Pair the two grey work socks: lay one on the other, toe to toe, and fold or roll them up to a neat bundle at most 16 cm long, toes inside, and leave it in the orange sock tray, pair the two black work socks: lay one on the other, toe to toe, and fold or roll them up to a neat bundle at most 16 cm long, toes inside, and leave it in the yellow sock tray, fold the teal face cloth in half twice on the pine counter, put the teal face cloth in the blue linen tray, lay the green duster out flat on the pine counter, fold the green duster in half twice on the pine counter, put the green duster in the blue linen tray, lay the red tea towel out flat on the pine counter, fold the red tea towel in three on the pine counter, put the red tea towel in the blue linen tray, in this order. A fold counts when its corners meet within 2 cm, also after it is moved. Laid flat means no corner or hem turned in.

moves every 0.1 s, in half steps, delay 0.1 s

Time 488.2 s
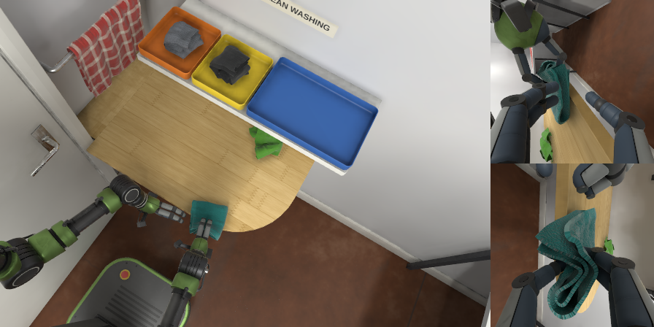C569 R506817310518546587509411545009t500490642i512516645m488515645e471751191 L480817316584547474455588514039t500529645i512472647m488472647e382754268

R498496496t500497502i500500501m500499500
Ri500501501m500500501
Rt500498501
hold
Rt500499501
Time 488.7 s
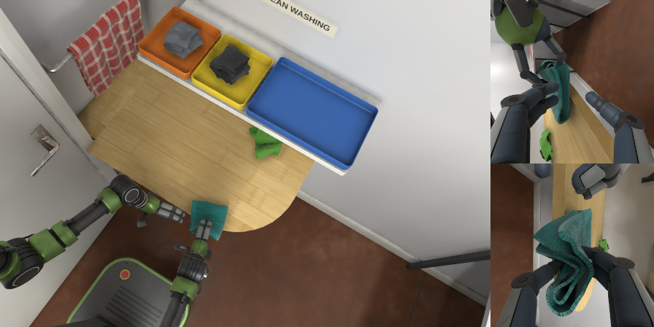C569 R506817309518543588509410542013t500486644i512517646m488516646e470751190 L480817316584547474455588514039t500529645i512472647m488472647e382754268

Rt500499501
Lt500503500i500497500m500497500
R500500500500500503500 L500500497500498497500
R500500500499498507500 L501500493499498494500t500503500
R501500498500496510500 L502500491498496490500
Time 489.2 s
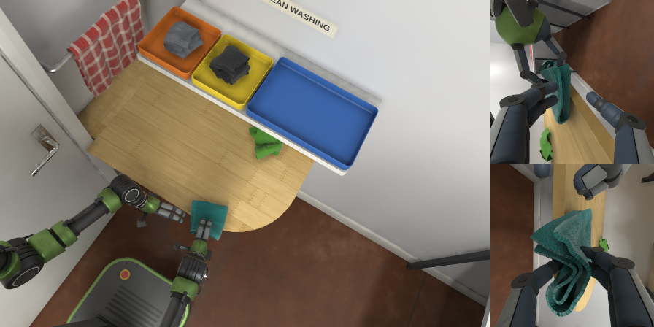C569 R506817309518543588509410542015t500485645i512517646m488516646e470751190 L480817316584547474456589514043t500531645i512470647m488471647e382754268

R501500498500494516500 L503500487497496487500
R504498498500494518500 L504502485495496483500
R503498500501494521500 L507502482495496481500
R503498500501492521500 L507502482494494479500
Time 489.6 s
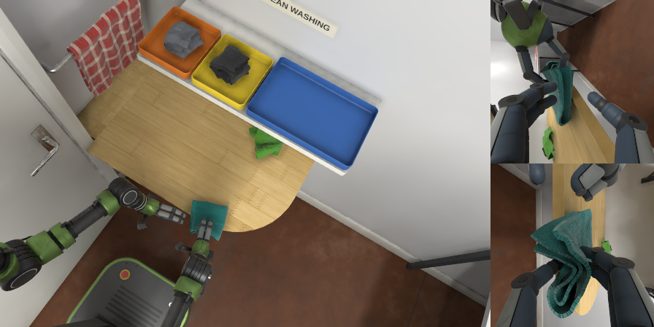C569 R506817309512545589515411543015t500485645i512517646m488516646e469751192 L481817314588540475462592511045t500532645i512469647m488470647e381754266

R503498500501492521500 L508500484494494479500
R504498498501492521500 L507500485495494481500
R504498498501492521500 L506500487495494483500
R503500500501492521500 L502502488497496487500
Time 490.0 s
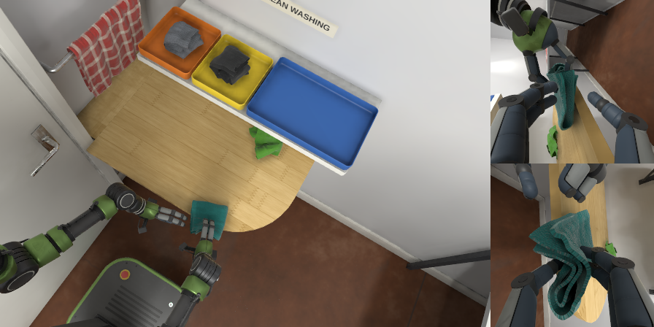C569 R506817309503545589524413544015t500485645i512517646m488516646e468752196 L482817312593529476472596507045t500532645i512469647m488470647e379754265

R503500500500494518500 L502500491498496490500
R501500498501494514500
R501498498501496508500
R498498499501498506500
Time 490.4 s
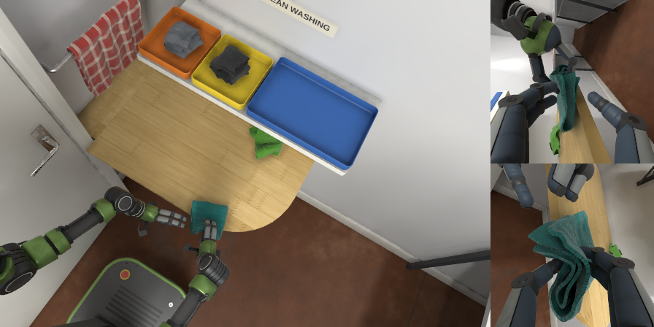C569 R507817310495545589530416544015t500485645i512517646m488516646e469752199 L483817310594524478476597506045t500532645i512469647m488470647e379754264

R498498499
hold
hold
L503500497
